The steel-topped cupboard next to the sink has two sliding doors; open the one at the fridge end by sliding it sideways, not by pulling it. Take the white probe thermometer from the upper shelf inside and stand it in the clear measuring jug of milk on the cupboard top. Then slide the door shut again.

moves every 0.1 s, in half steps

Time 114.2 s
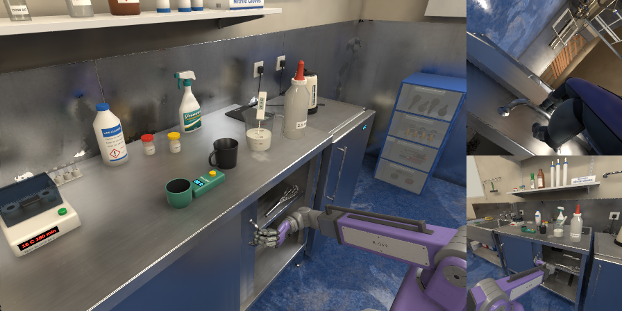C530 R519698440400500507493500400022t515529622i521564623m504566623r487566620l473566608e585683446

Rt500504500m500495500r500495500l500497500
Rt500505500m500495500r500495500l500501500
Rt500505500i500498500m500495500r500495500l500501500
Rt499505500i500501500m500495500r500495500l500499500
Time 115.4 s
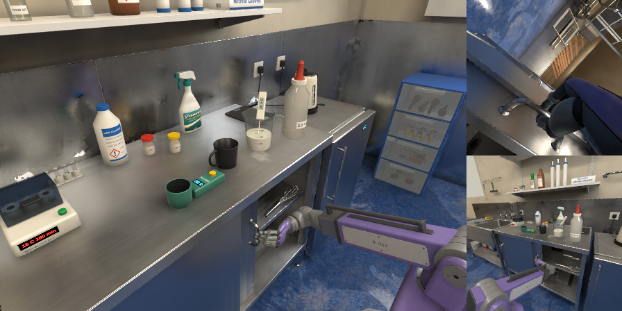C530 R520698441400500508492500400000t516545621i521562623m503557625r487560621l472565608e586683446

R546498548500508500500t503519489i499488497m501487494r501492497l500490499
R559498561500512500500t502518490m501487494l500492499
R568498570500514500500
R574498577500514502500r500494498l501501500
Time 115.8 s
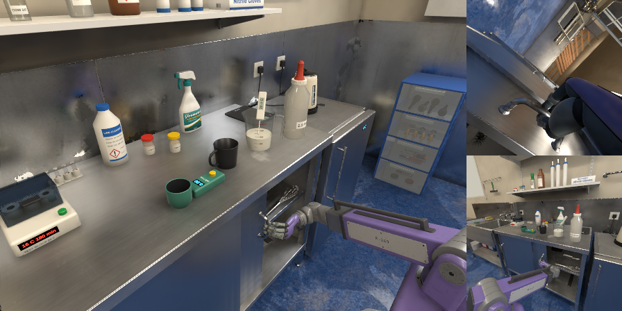C530 R531698452401500516484501401000t516545620i521559622m503555624r488558620l472556607e596683452

R576498580498516501500i500491497
R577498582498516500500
R575498582500516500500
R577498582500518500500
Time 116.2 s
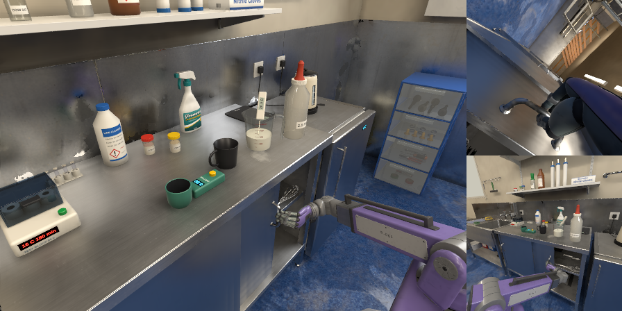C530 R546698469403500526474501403000t516545620i521559622m503554624r487558620l473558607e610683461

R577498582500518500500
R577498582500516502500
R575498582498516501500
R576498580498516500500
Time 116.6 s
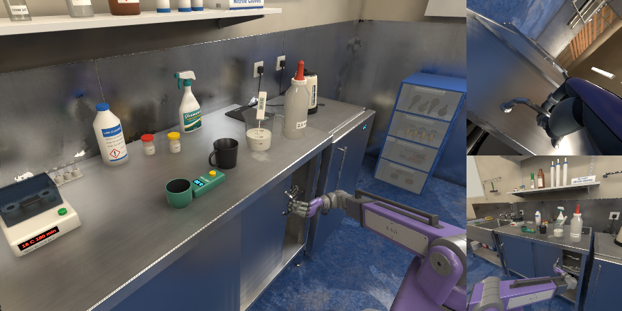C530 R562697486407500537463500407000t516546620i521558622m503554624r487558620l473558607e623684470

R578498580500518500500
R577500582500518500500
R572498577500516502500
R564498569500514502500
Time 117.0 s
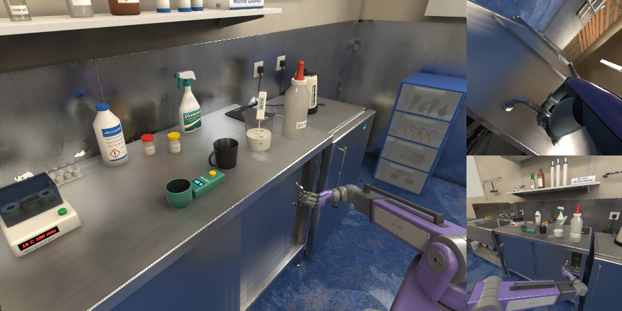C530 R577698502412500547453500412000t516545620i521558622m503553623r487557620l473558608e636684480

R553498556500512500500t501518491i499493498m501491496r501495498
R541498543500510500500
R532498530
R522498520498504501500
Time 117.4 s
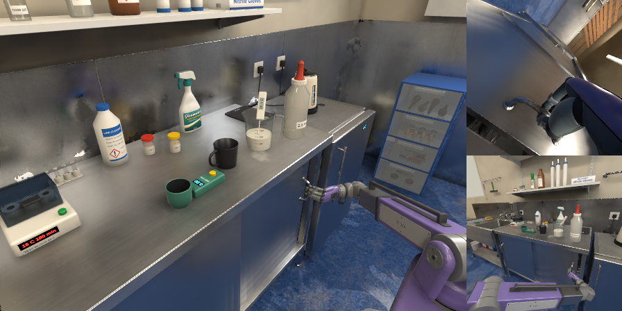C530 R586698511415500552448501415000t516546620i520558622m503553624r487557620l473558608e643684485

R517498516
R514498511
R512498511500502500500
R512498509
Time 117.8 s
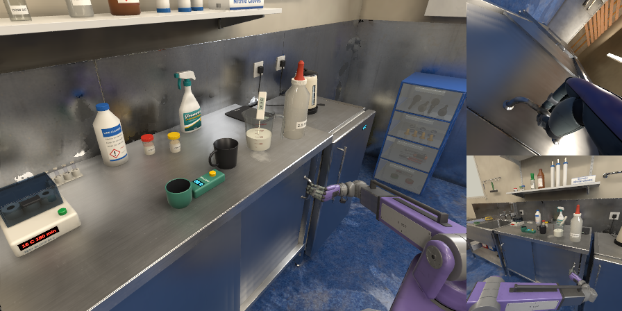C530 R588698513415500553447500415000t515546620i520558622m503553624r487557620l472558608e645684487

R512498509500502500500
R512498509
R512498509500502502500
R510498509
